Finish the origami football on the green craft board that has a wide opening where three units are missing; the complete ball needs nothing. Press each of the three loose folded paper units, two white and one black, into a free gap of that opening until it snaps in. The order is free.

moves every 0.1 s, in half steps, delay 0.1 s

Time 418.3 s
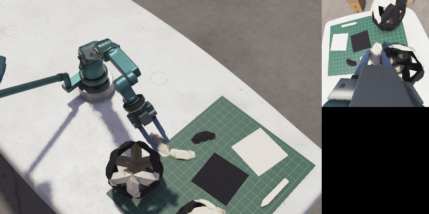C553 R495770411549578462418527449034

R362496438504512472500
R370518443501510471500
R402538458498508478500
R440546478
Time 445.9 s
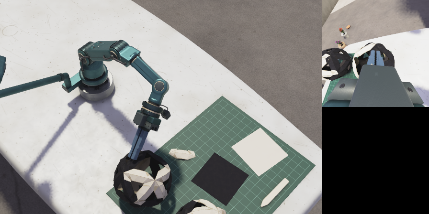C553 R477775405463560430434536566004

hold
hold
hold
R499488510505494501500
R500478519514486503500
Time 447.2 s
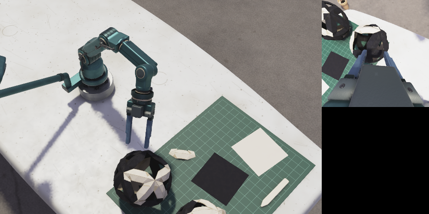C553 R483776418494585447403507522052

R556528546521408497500
R558530546515408493500
R560530545508408490500
R559532544503410489500
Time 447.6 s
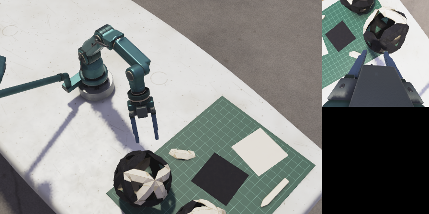C553 R491781425519590462404509473052

R559534539497414488500
R558536535493418485500
R556540531487422482500
R555544525483428480500
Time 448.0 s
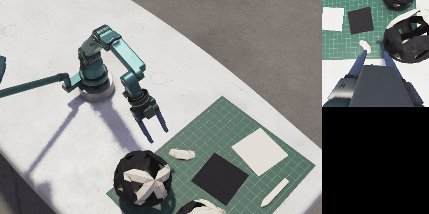C553 R500786431539588474424514436052

R550548521480434479500
R547552516478438478500
R543560509474446481500
R540568504471452483500
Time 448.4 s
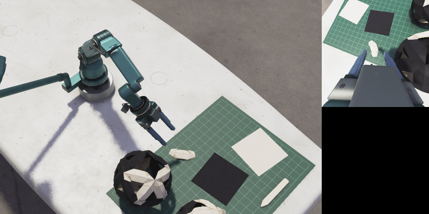C553 R509794435558580485460513409052

R534582498470460485500
R530592496471466487500
R525588494476476491500
R517572494484486496500
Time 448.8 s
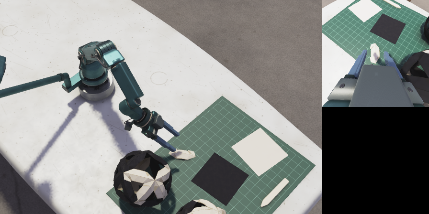C553 R515807435568572488481501402052

R510546497
hold
R503508501
hold
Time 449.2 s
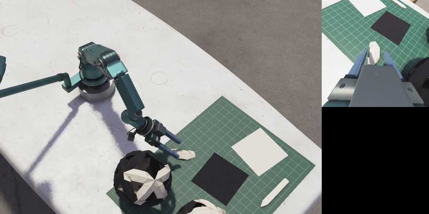C553 R516815434569571487486496401052

hold
hold
R512512497500500500497
R523522495500500500496
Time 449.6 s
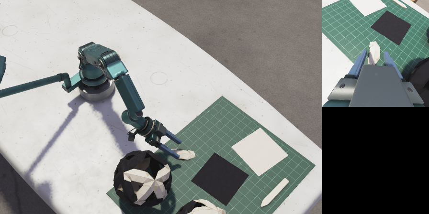C553 R517815434569571487486495401051

R527532495
R523534495500498500497
R515528498
R508520498
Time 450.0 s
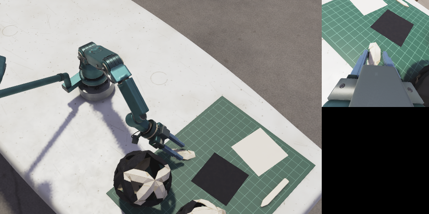C553 R521820434569571487486496401045

hold
hold
R500502500
R500500500500502500497
